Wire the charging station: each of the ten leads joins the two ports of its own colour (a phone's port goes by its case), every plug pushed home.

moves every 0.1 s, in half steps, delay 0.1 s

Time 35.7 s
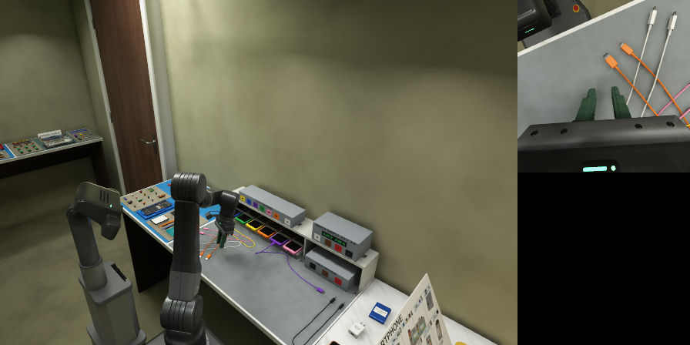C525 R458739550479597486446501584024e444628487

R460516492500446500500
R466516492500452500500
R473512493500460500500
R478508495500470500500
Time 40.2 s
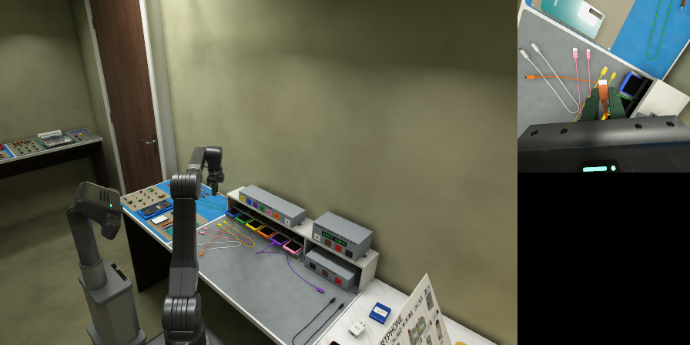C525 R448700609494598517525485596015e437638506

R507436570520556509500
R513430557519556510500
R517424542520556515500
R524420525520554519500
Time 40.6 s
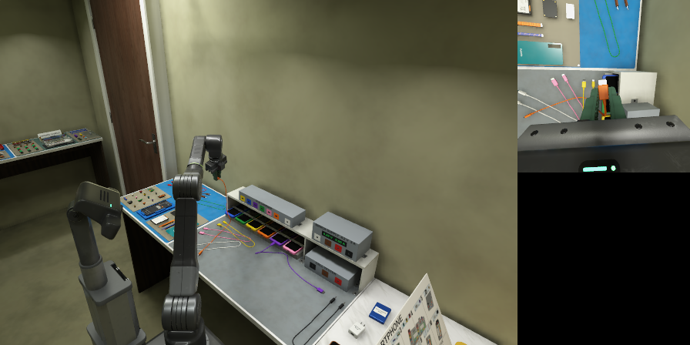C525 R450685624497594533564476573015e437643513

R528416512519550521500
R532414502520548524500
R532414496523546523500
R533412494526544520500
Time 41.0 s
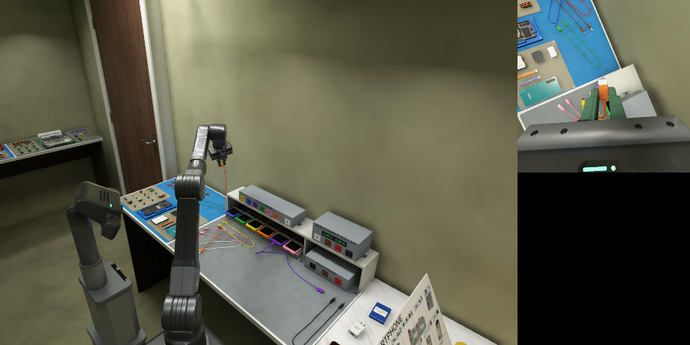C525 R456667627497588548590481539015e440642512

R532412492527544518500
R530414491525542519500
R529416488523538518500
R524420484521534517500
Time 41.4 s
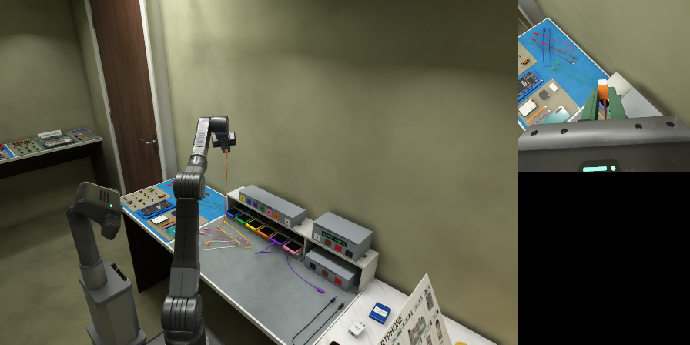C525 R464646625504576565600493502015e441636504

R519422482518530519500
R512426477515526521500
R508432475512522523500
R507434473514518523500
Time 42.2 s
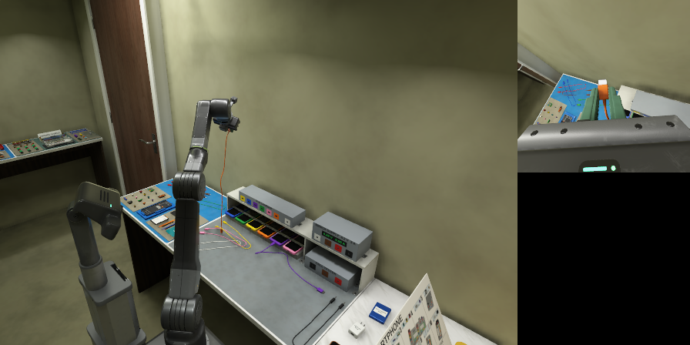C525 R468617616506562578592526472015e443633498

R505434472520516515500
R505436472521516511500
R507436473522516509500
R506438474522514509500
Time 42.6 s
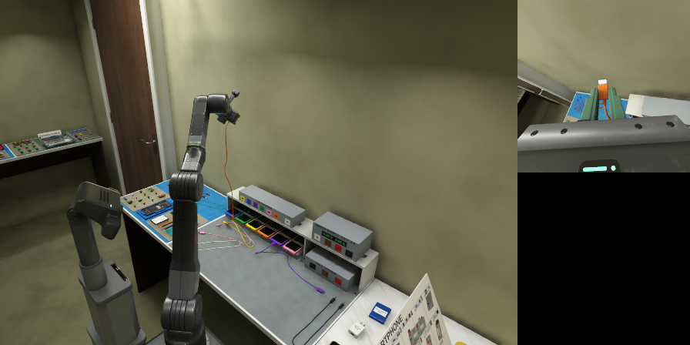C525 R470601610511548587584542466015e442628488

R505446478519512506500
R504456480516510504500
R504466484514508504500
R505474489511506500500
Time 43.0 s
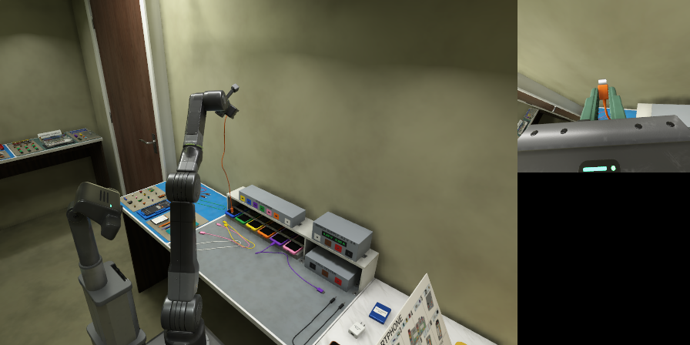C525 R471593607516538591580549465015e441627484

R502482490506504500500
hold
hold
hold
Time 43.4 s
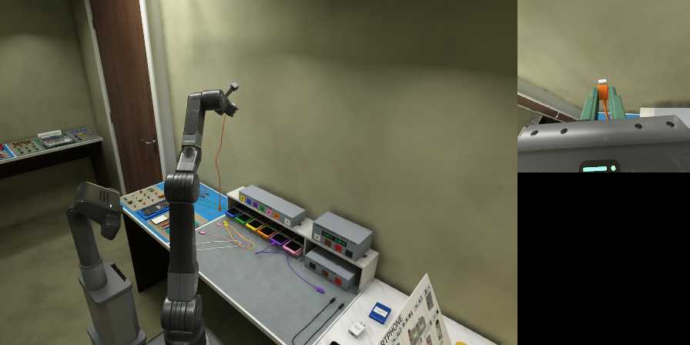C525 R471590606518535592579551465015e441626482

hold
hold
hold
hold
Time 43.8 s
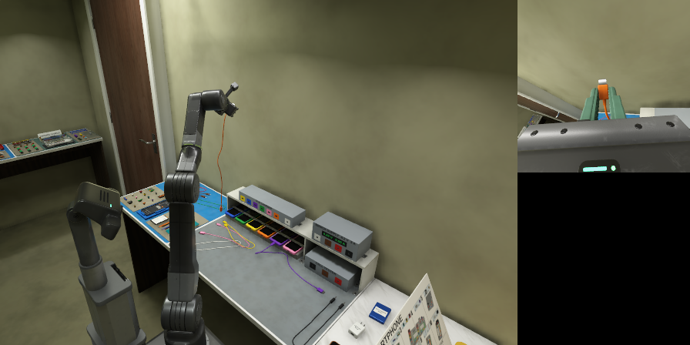C525 R471590606518535592579551465015e441626482

hold
hold
hold
hold
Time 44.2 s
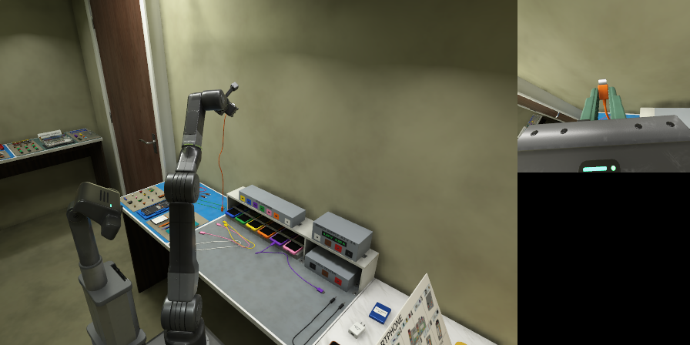C525 R471590606518535592579551465015e441626482

hold
hold
hold
hold
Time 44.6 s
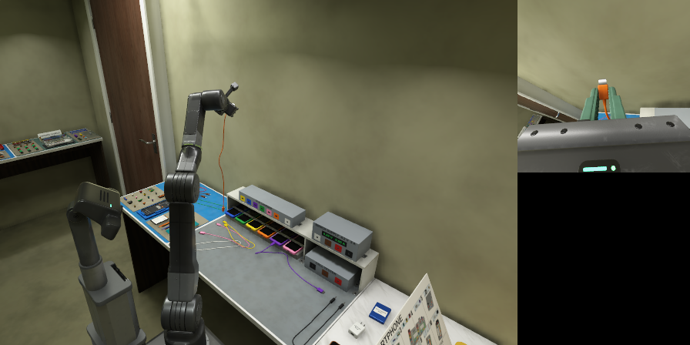C525 R471590606518535592579551465015e441626482

hold
hold
hold
hold
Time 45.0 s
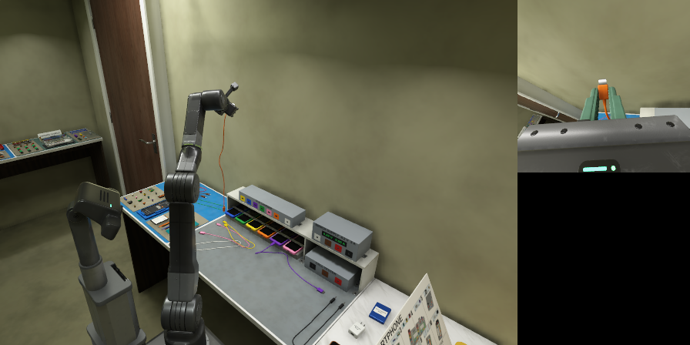C525 R471590606518535592579551465015e441626482

hold
hold
hold
hold
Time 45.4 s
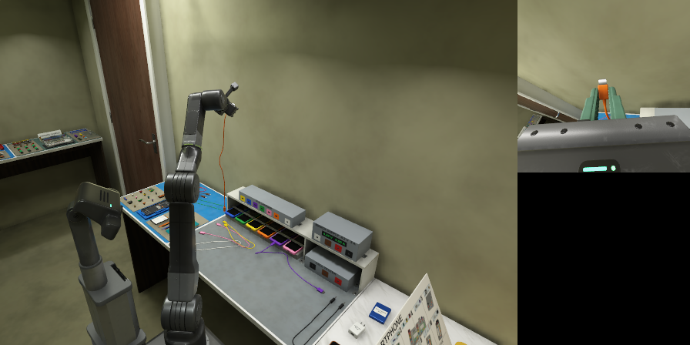C525 R471590606518535592579551465015e441626482

hold
hold
hold
hold
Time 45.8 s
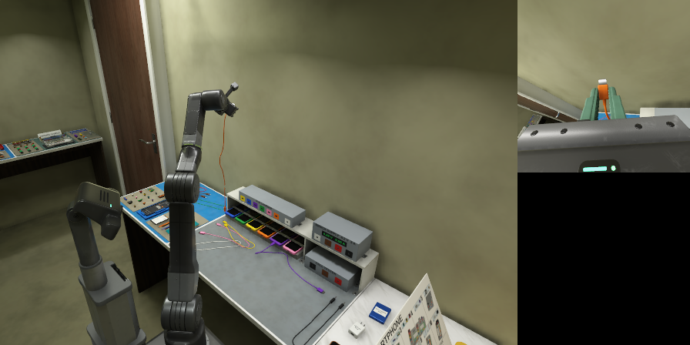C525 R471590606518535592579551465015e441626482

hold
hold
hold
hold
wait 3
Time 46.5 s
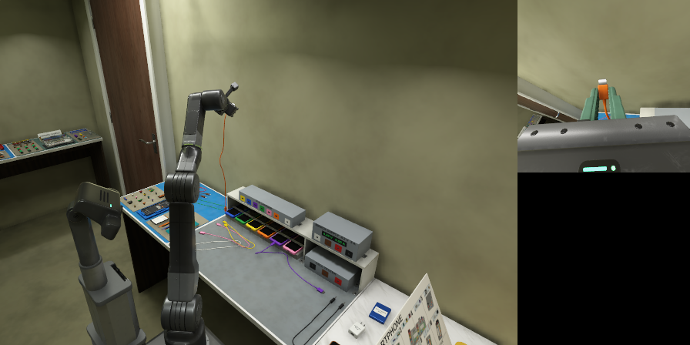C525 R471590606518535592579551465015e441626482

hold
hold
R506506485495502502500
R511518470488504503500
R518530451479504504500
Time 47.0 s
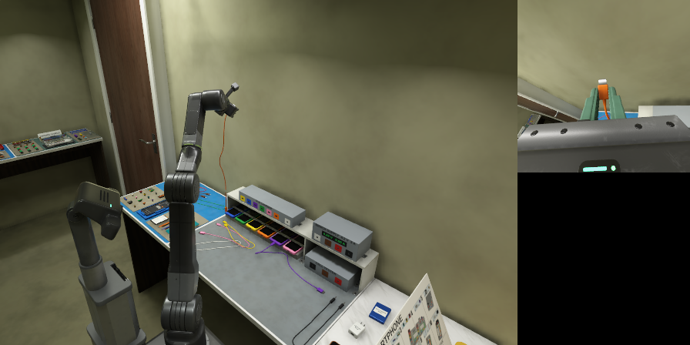C525 R472591604519538591578551463015e441626482

R524540438470504505500
R527548431464504502500
R528548423461502501500
R534542408459502500500
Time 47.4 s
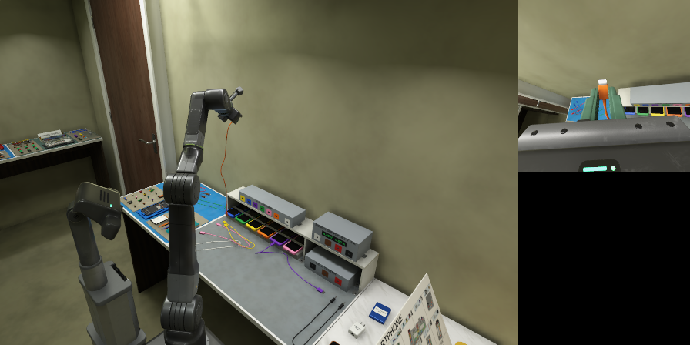C525 R477601591520558579576542450015e442625477

R540534395460504498500
R544520386465504496500
R545506382469504496500
R546500381476504494500
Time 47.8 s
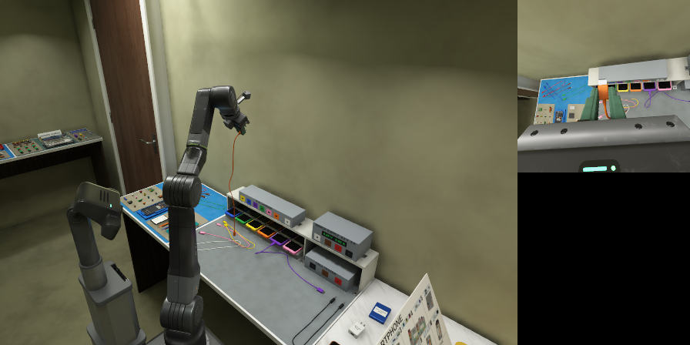C525 R486607568523577560575525439015e443623471

R546500381482504492500
R546508381484506491500
R543522388486506492500
R536552404483504499500
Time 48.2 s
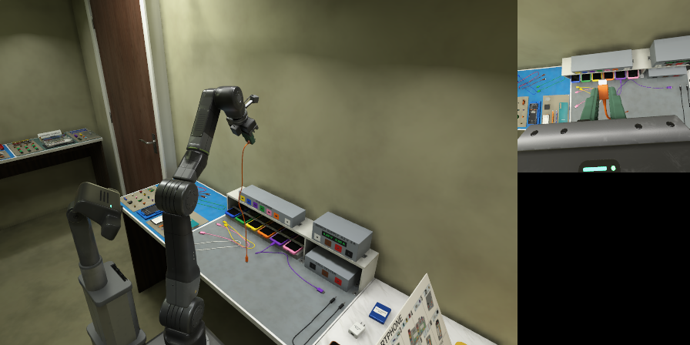C525 R496609542529583548574512434015e442621458

R530582424478502506500
R524604443475502509500
R514612461474502511500
R500616485479502509500
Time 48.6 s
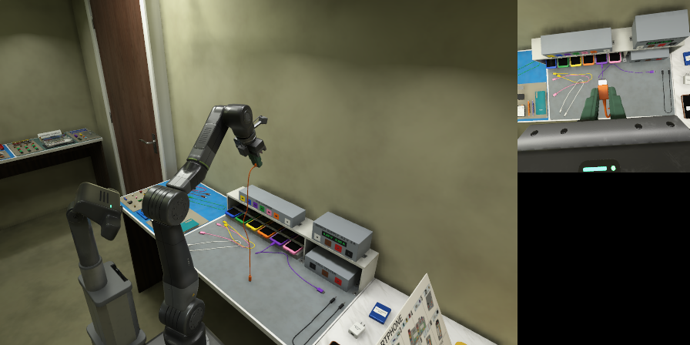C525 R503631526525592531572504431015e437620444

R490618509486500507500
R479616528491500505500
R474614541495500502500
R472612545497500501500
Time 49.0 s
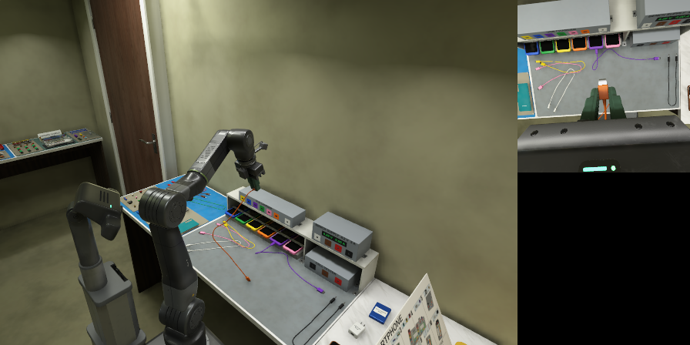C525 R500654530522595524572501431015e436621442

R474610546497500501500
R487608551497500501500
R502606557
R526598563499500502500
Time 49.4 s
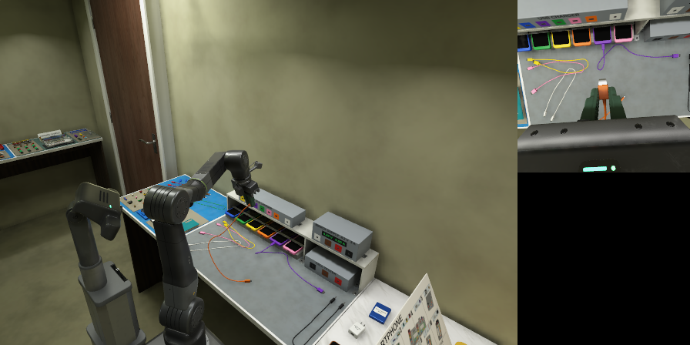C525 R496682542521595521572499431015e440620449

R544590566
R554588568
R556584567
R553574564
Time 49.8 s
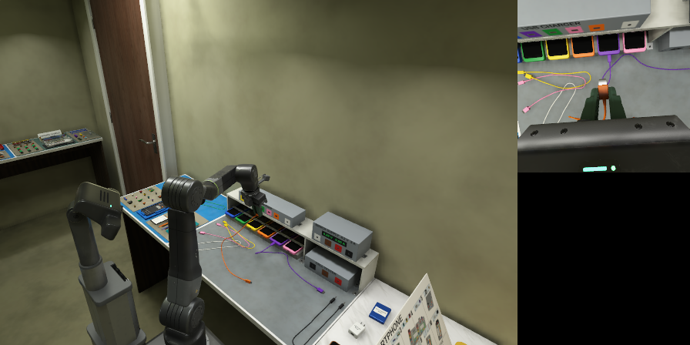C525 R505700556521596520572499431015e445622464

R551564559
R546548550
R539530542
R529516530
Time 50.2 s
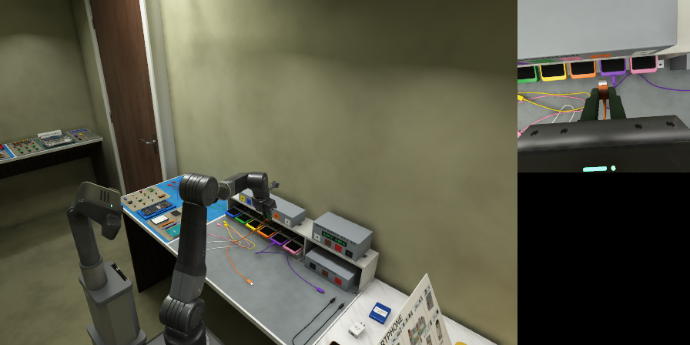C525 R516713568521596521572500431015e454627482

R520508519
R509502508
hold
hold
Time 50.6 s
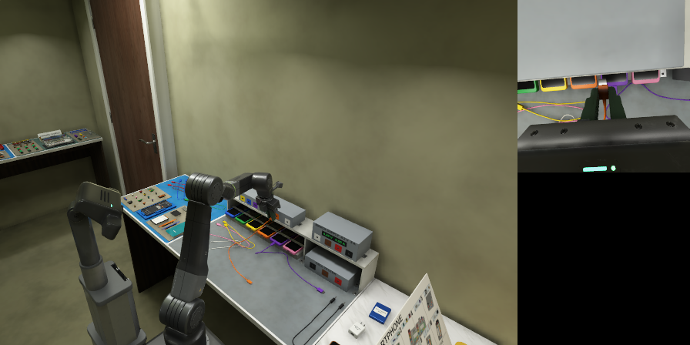C525 R520715572521596521572500431015e457630488

hold
R501500498
hold
hold
hold
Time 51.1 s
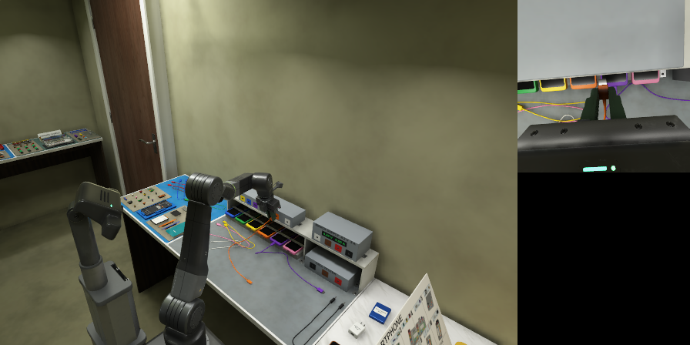C525 R520715572521596521572500431015e457630488

R501498498
R502498501
R505498504
R506498507
R507500505
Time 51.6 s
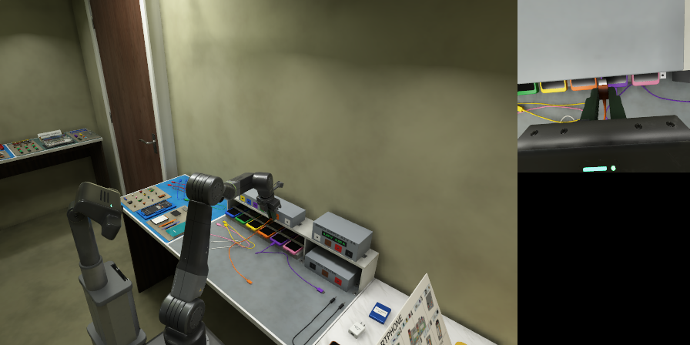C525 R521715573521596521572500431015e458631489

R507498505
R507500505
R508500508
R511500509502500501500
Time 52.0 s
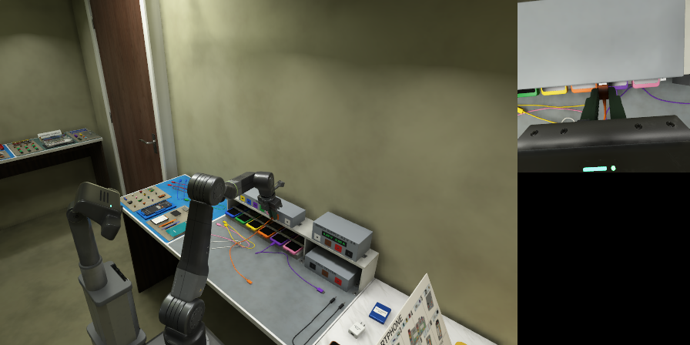C525 R522715574520596520572499431015e459632491

R512500512
R512500512
R512500512
R516500513
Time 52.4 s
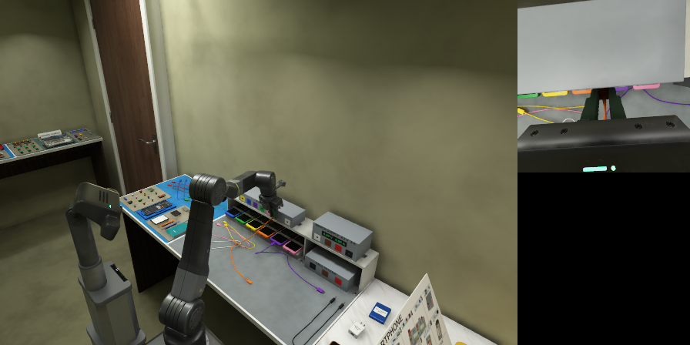C525 R523715575519596520572500431015e460632492

R502500501500500500500
R502500501503500497500
hold
hold
